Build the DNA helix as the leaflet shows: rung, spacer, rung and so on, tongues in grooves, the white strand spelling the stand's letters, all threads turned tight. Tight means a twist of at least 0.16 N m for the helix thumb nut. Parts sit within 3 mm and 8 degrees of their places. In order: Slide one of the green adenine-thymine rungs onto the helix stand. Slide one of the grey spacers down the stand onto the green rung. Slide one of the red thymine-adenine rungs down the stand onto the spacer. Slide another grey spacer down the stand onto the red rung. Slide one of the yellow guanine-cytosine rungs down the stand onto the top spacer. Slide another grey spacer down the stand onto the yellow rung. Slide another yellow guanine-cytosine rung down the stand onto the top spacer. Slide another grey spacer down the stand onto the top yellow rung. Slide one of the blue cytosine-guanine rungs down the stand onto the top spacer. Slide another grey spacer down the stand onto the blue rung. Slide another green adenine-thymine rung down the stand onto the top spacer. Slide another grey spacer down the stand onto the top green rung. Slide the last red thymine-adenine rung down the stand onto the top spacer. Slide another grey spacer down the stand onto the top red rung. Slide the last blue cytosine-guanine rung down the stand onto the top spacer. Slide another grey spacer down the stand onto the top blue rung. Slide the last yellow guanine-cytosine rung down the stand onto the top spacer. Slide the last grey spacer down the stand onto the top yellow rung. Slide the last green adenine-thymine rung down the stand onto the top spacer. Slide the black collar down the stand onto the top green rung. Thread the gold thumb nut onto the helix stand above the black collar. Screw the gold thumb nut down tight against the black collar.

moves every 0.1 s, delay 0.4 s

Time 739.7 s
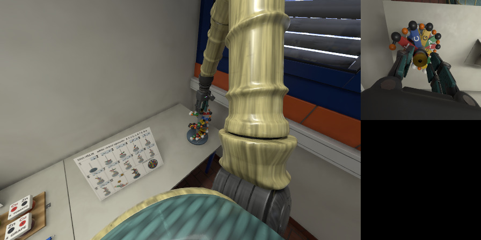C543 R537634420500600500421500439042e541477352 E458543

R500500499501471500500
R499499499500486500500
R499499499500496500500
hold
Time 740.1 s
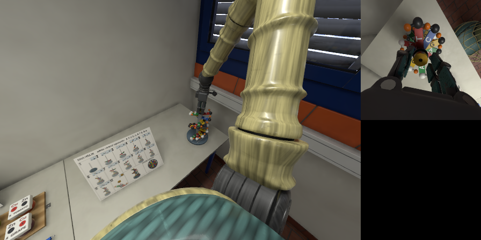C543 R537634420500600500478500402042e555478352 E458543

R499500499500500500460
R500499500500500500460
R500499500500501500463
hold
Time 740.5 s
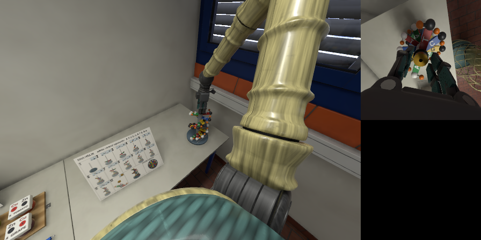C543 R537634420500600500505500400042e562480352 E458543

R499499499500502499500
R499499499500508500500
R499499499500518500500
R499500499500534500500
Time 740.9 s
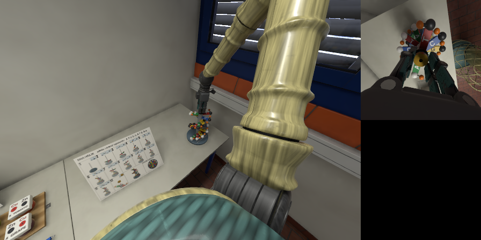C543 R537634420499600500505500400031e562480352 E458543

R499500499500547500500e457493500
R499500498499553500500
R499500498499554500500
R499500498499554500500
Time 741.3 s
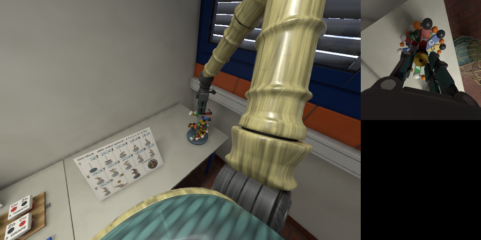C543 R537634420500600500491500400031e558479352 E458543

R499500498499554500500
R499500498499554500500
R498501498499554500500
R498501498499554500500
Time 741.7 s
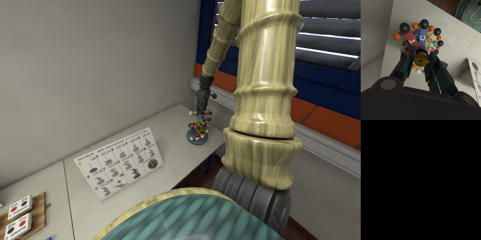C543 R537634420499600501419500442031e536476352 E458543

R498501498499554500500
R498501498499554501500
R498501498499553501500
R498501498499553500500e452518501
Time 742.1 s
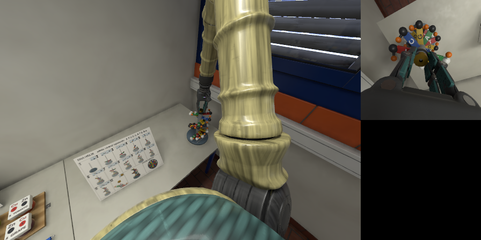C543 R537634421500600501402500519031e517478352 E458543

R498501498499554500500
R498501498499554500500
R498502498499554500500
R498502498499554500500e456528501
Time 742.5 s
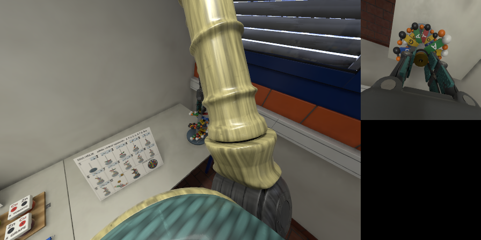C543 R538634421500600500447500585031e499484352 E458543

R498502498499554500500
R498502498499554500500
R498502498499553500500e466529502
R498502498499553500500
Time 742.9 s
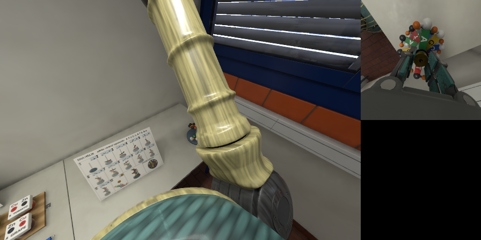C543 R538634421500600500525500597031e480494352 E458543

R498502498499554501500e473529502
R498502498499554501500
R498503498499551501500
R498503498499542501500e484521501
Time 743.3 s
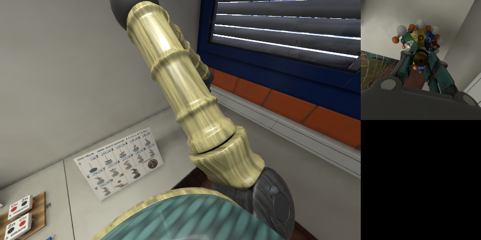C543 R538634421500600501582500557031e469502352 E458543

R498503498499529501500
R498503498499515500500
hold
hold
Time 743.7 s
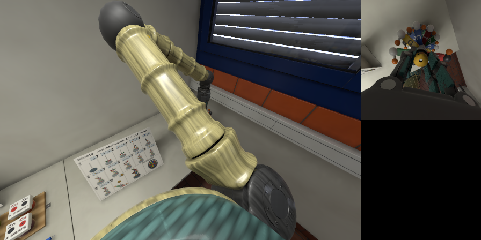C543 R538634421500600501596500473031e457515353 E458543

R499500500500500500500
hold
hold
hold
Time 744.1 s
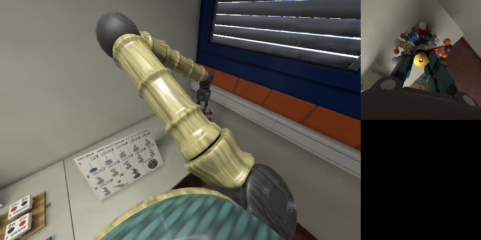C543 R538633421501600501589500454031e456517353 E458543

hold
R500500500500500500500
hold
hold
hold
R499500500500500500511
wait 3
R500500499500497500500
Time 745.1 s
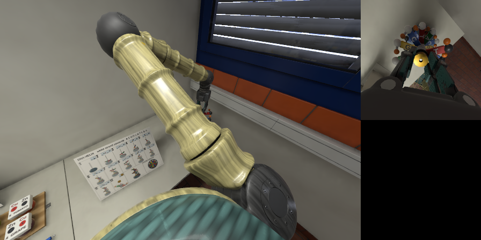C543 R538633421500600501588500453036e456517353 E458543

R499501498499490501500
R499502498499480501500
R499501499500465500500e511486500
R500499499500453500500
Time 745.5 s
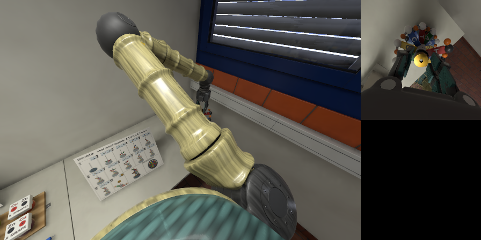C543 R538634421500600501589500455042e456517353 E458543

R500499499500448500500e520477499
R500499499501448500500
R500499500501447500500
R500498500500447500500e527475500
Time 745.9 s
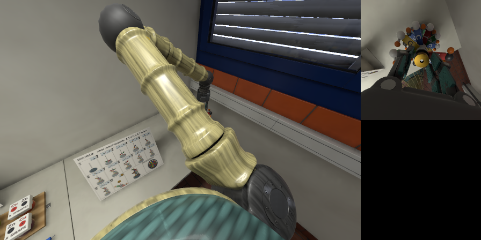C543 R537634420500600499600500502042e462511353 E458543

R500499500500448500500
R499499500501448500500
R500499499501447500500
R501499499500448500500e534479499
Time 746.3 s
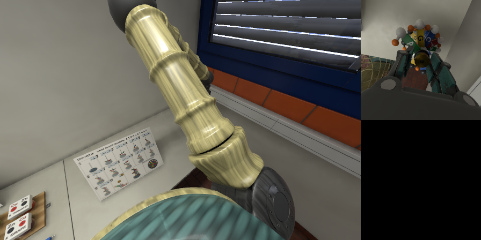C543 R537634420500600500575500566042e470502353 E458543

R500499500500448500500
R499499500500448500500
R500499500500448499500
R500499499501448499500
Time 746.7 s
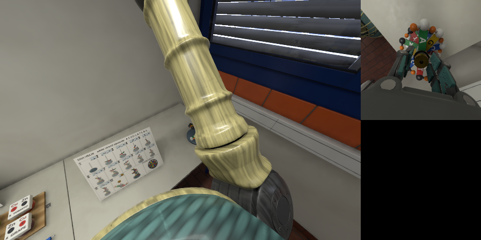C543 R537634420500600500495500600042e488489353 E458543

R500499499501448500500
R500499500500447500500
R500499500500448500500
R499499500500448500500
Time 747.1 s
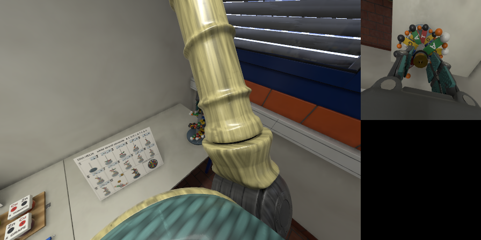C543 R537634420501600500426500567042e506481352 E458543

R499499499500447500500
R500499499500448500500
R501499499500449500500
R500499500501451500500e533500500
